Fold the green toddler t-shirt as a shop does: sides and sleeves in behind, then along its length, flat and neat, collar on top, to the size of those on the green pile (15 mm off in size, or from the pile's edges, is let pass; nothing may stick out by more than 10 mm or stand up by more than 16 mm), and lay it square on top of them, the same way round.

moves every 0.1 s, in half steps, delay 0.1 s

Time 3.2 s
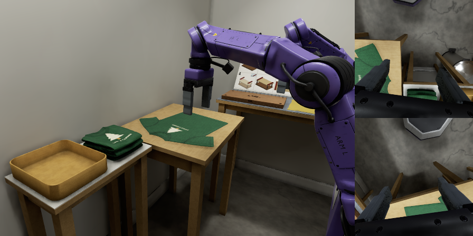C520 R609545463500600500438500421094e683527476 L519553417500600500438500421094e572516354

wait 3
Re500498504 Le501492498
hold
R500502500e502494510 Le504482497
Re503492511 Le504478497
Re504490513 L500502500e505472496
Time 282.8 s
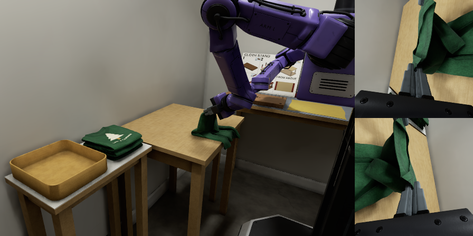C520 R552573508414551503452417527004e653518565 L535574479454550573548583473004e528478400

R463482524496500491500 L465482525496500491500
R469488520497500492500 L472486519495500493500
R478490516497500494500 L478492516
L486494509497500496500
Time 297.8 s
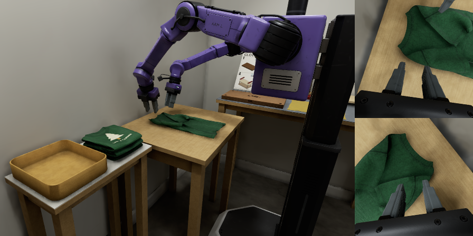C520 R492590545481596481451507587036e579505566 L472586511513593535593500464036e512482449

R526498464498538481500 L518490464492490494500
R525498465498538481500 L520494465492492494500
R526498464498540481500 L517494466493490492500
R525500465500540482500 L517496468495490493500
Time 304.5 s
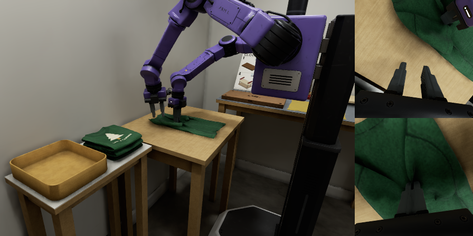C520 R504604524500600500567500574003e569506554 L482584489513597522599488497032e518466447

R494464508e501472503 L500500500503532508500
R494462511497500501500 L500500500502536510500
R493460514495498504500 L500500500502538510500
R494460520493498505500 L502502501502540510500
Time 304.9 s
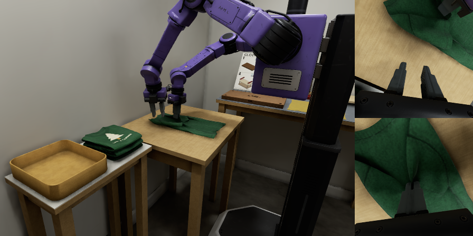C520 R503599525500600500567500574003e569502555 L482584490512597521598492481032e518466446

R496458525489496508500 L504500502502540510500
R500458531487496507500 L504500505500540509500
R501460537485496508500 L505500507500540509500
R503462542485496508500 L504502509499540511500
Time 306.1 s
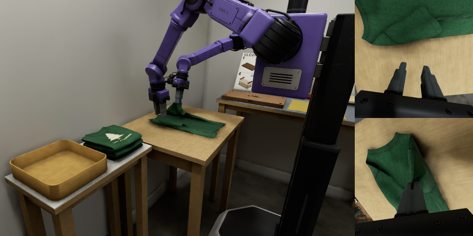C520 R505584543488597479560524576003e587498572 L484586494509599514567505426032e519467449

R515490550485492512500 L516506535497540510500
R515492548485492512500 L517508538497540510500e511518517
R516498547485492512500 L520510540496540507500e504522513
R516504547485492512500 L521512542496540507500e501526512
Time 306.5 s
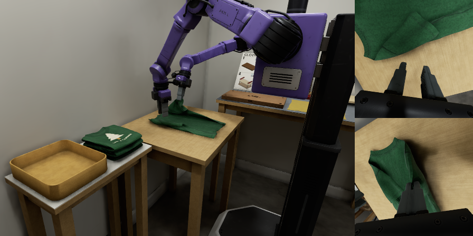C520 R507582551483594470554535576003e594500576 L487587499506599511548507413032e521469453

R516510547485492512500 L522514545495540506500e500528513
R517516545484492514500 L522516549495540506500e499532515
R516516540484492514500 L523518552495540506500e498536517
R511516531486492513500 L524520553495538506500e498540517
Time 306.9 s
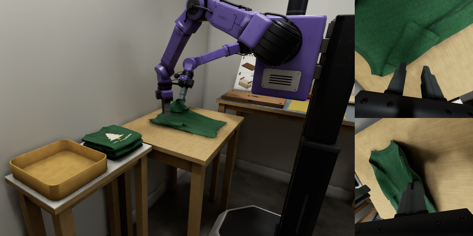C520 R510583558478589461548545575003e600504579 L490589506505600507528506404032e521473455

R507512522490494511500 L524526550495536506500e501546521
R505508512492496507500 L521528547495532506500e501550521
L518530543495528506500e500552518
R503502504496500503500 L515528537495522506500e499550515
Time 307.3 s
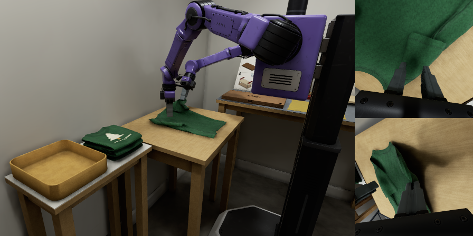C520 R511585562474585454542553574003e603507580 L494593514503600503508503400032e521480458

L512524529495518504500e497544510
L508516520
L503510511
hold
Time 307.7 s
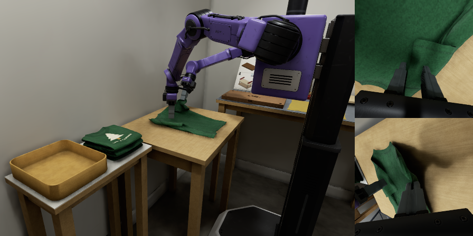C520 R512586563473584453542554573003e604508580 L496596519500600500497500400032e521487460

hold
hold
hold
L503500499
L508502497
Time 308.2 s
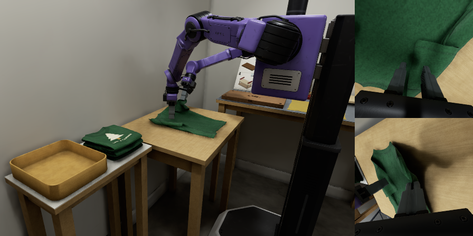C520 R512586562473584453542554573003e604508580 L497597520500600500496500400032e521488460

L513504497497500501500e498502499
L516508495497498501500e495504497
L518512496496498500500e498508499
L519516494496496500500e497512501
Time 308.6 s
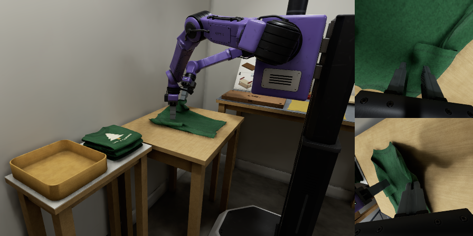C520 R512585562473584453542554573003e604508580 L498598519500600499497499400032e521488460

L518518496e497514501
L515518497497496501500e497514501
L511518497497496501500e495520502
L508520497e497518501
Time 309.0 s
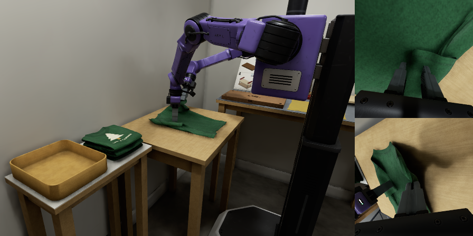C520 R512586562473584453542554573003e604508580 L501601519500600497498497400032e520490460

L505522498498498499500e493524496
L503520499498500499500e496524500
L500516500e493522496
L500512500e494516495
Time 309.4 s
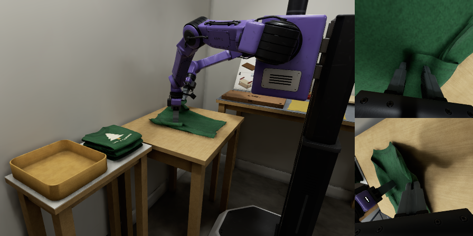C520 R512586562473584453542554573003e604508580 L502604518500600496499496400032e520494460

L500508500e496510495
Le496508498
hold
hold
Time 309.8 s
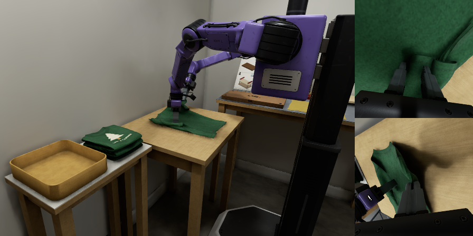C520 R512586562473584453542554573003e604508580 L502605518500600496499496400032e519496459

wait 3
L500500500500500500497
hold
L500500500500500500497
L501500498500500500497
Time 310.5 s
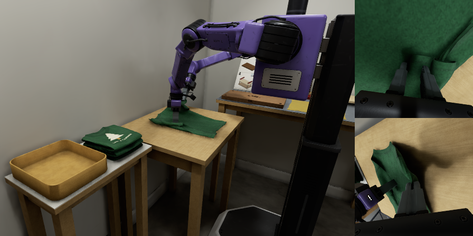C520 R512586562473584453542554573003e604508580 L502605518500600496499496400029e519496459

hold
L500500500500500500497
hold
L500500500500500500497
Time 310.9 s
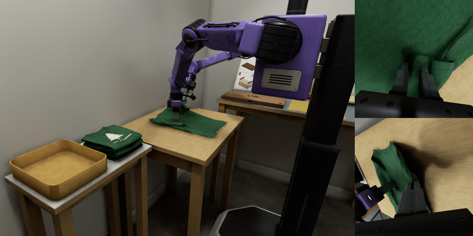C520 R512586562473584453542554573003e604508580 L502605518500600495499495400023e519496459

hold
L500500500500500500497
hold
L500500500500500500497
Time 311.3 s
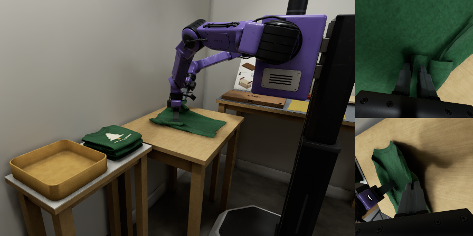C520 R512586562473584453542554573003e604508580 L502605518500600495499495400018e519496459

hold
L500500500500500500497
hold
L500500500500500500497
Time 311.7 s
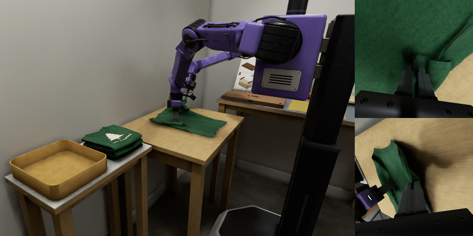C520 R512586562473584453542554573003e604508580 L502605518500600495499495400012e519496459

hold
L500502500500500500497
hold
hold
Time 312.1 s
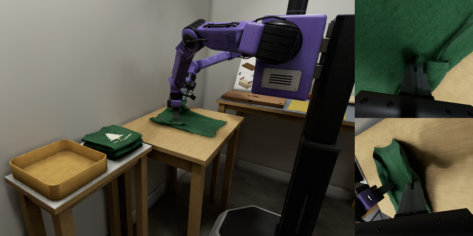C520 R512585562473584453542554573003e604508580 L502605518500600495499495400005e519496459

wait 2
L500502500500500500507
L500498500
L500494500
L500488500502498501500
L500480504
L498474508503496499500
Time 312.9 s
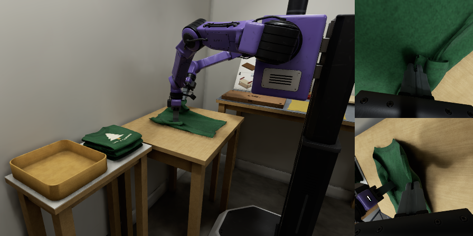C520 R512586562473584453542554573003e604508580 L502604518500600495499495400005e519495459

L498472512504494497500
L495470518506490497500
L494472524508488497500
L493474530511486497500
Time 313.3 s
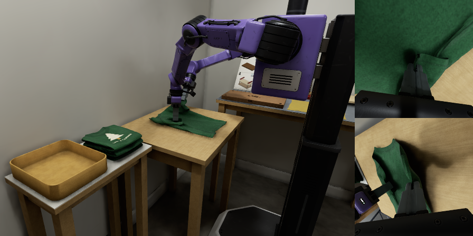C520 R512586562473584453542554573003e604508580 L502600520501600497502497400005e519492459

L492478537511486497500
L491482540512486495500
L488490541512484495500
L486496540512482495500
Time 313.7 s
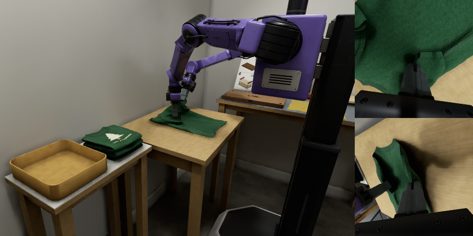C520 R512585562473584453542554573003e604508580 L500596525503600503510503401005e519492459

L484500539513480493500
L483502538511478492500
L483504538511478492500
L482508536511478492500
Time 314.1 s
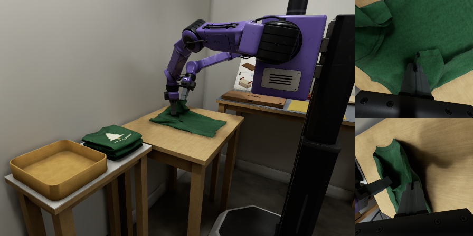C520 R512586562473584453542554573003e604508580 L498596532506599510520508402005e519497459

L481512533509478491500
L484516528508478493500
L485522521505480494500
L488522514505484496500
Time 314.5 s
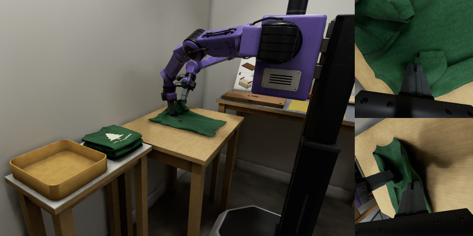C520 R512586562473584453542554573003e604508580 L495598537509598515532511406004e520505460

L493520510504488497500
L495516506504492497500
hold
hold
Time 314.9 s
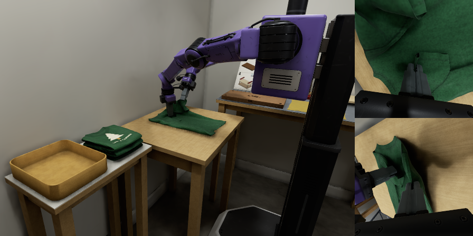C520 R512586562473584453542554573003e604508580 L494601539510598518540512409004e523512461

L500500500500498500500
hold
hold
hold
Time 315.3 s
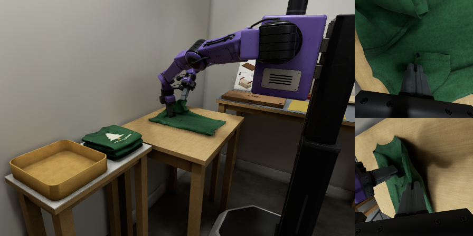C520 R512586562473584453542554573003e604508580 L494602539510598518541513410004e523513461

L499502497501500503500
L501506494
L503508490502500505500
L503508490502500505500
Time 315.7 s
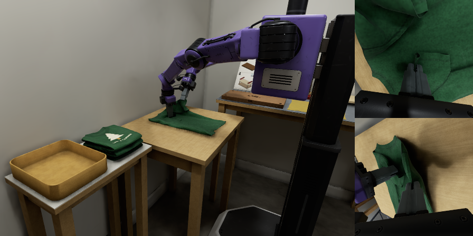C520 R512586562473584453542554573003e604508580 L494602539509598519541513410004e522512461

L502506492
hold
hold
hold
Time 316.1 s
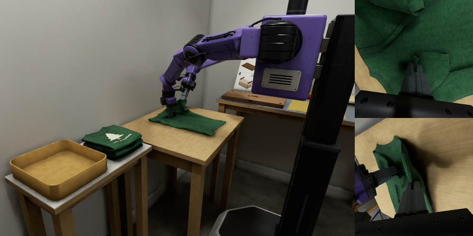C520 R512586562473584453542554573003e604508580 L494603538507598519541515410004e521509460

hold
L499500502502500501530
L498498504503500504500
L497498505
L496498507504498505500
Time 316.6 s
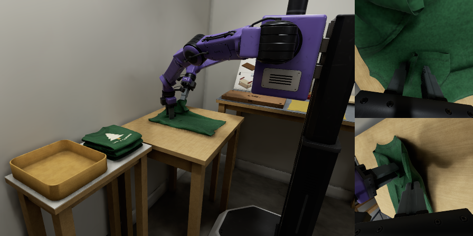C520 R512586562473584453542554573003e604508580 L494603538507598520540515410034e521508460

L498498508
L496498507503500504500
L497498505503500504500
hold
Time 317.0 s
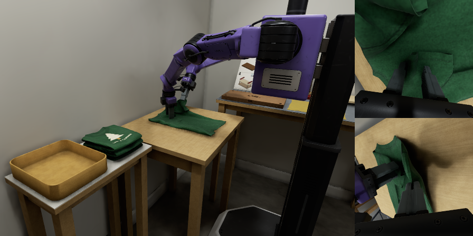C520 R512586562473584453542554573003e604508580 L493603539505598522541518410034e521508460

hold
hold
hold
hold
L501490498
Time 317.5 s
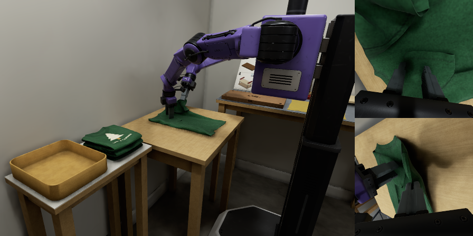C520 R512586562473584453542554573003e604508580 L493603539504597522540519411034e521507460

L500478496500502500500
L501464494
L506456489499504502500
L517454484496512503500e485440485
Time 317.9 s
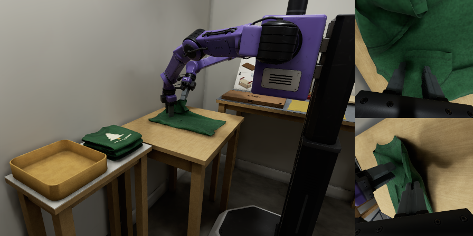C520 R512586562473584453542554573003e604508580 L493599539504597522540519410034e520504460

L532456478494520503500
L548460473494524503500
L562464467493526505500
L577470463493528505500
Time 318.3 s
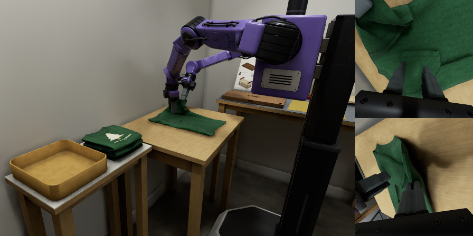C520 R512586562473584453542554573003e604508580 L498592535503598520530518406034e518494458

L585476463492528507500
L585484465493528505500
L584490469491528504500e520454501
L581496474491528504500e512472499
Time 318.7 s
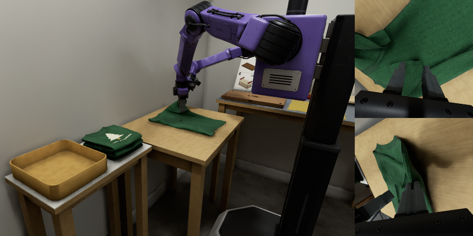C520 R512585562473584453542554573003e604508580 L511589530502599516515515402034e520482458

L580498480492528503500e506486501
L581500488492528503500e502498501
L582500493494528503500e499506502
L584502498494526503500e498514504
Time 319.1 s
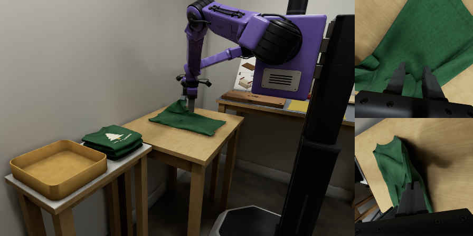C520 R512586562473584453542554573003e604508580 L524588527502599511500511401034e522478458

L584502503494526503500e497522505
L585504506494526503500e501530512
L586504508494528503500e501536512
L585504510494528503500e502544514
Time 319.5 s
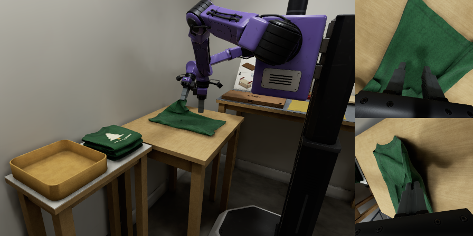C520 R512586562473584453542554573003e604508580 L537589527502600507485507401034e522481459

L582504511494528503500e503546515
L579508512495526502500e505552516
L577512513495526502500e510556519
L574520513495526502500e513564518
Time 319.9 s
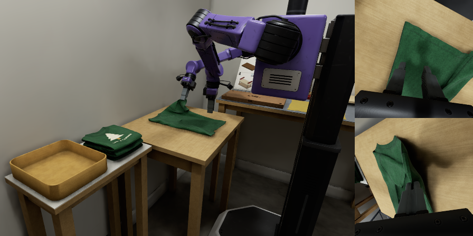C520 R512585562473584453542554573003e604508580 L550590528501600503471503404034e523488461

L571528514496526500500e517572520
L566534516497524501500e520576517
L558536514497522501500e523574516
L545532512499518502500e522564514
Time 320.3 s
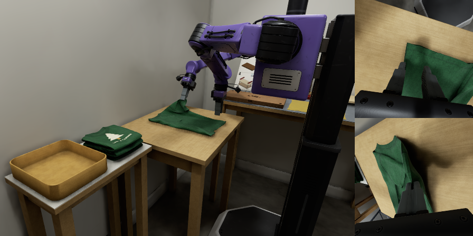C520 R512585563473584453542554573003e604508580 L561594530500600501458501409034e525498464

L534524508499514502500e518550509
L521514507500508500500e512530506
hold
L504504500
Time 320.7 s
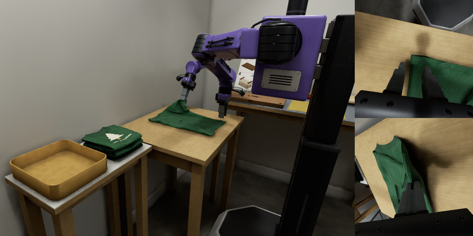C520 R512586562473584453542554573003e604508580 L566598532500600500451500413034e528507466

hold
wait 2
L498502499
L498504499e497514496
L496508498497498501500e498522495
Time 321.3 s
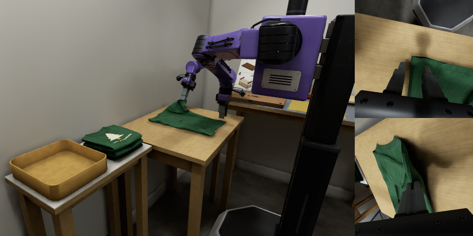C520 R512586562473584453542554573003e604508580 L566598532500600500451500413034e528508466

L496512498496496503500e504528497
L496518498496496503500e505528498
L497520496496496503500e507528499
L497522496496496503500e507530499
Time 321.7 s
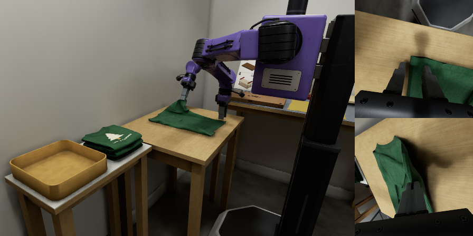C520 R512585562473584453542554573003e604508580 L566600532499600498452498412034e529511465

L497522496496496503500e508530497
L498520499496496503500e510530498
L498518499e508528497
L500516500e506526497
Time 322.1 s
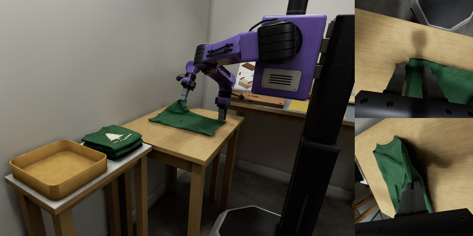C520 R512585562473584453542554573003e604508580 L565604531498600496454496411034e530516465

L500512500499498502500e505524496
hold
L501504498500498500500
hold
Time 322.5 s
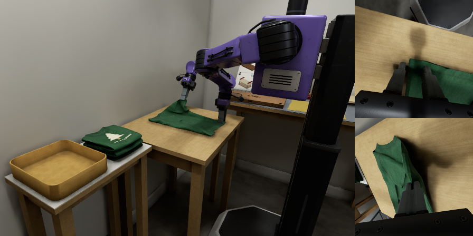C520 R512586562473584453542554573003e604508580 L565606531497600496455495411034e531520464

hold
L500500500
hold
L500500500500500500497
L499500497
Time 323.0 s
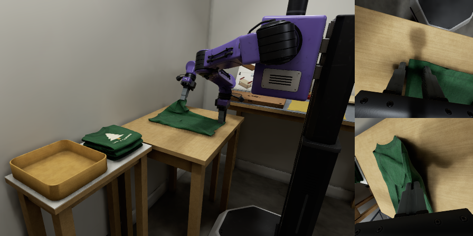C520 R512586562473584453542554573003e604508580 L565606531497600496456495410034e530520464

L497500496500500500497
L498500495
L498500495500500500497
L497500494
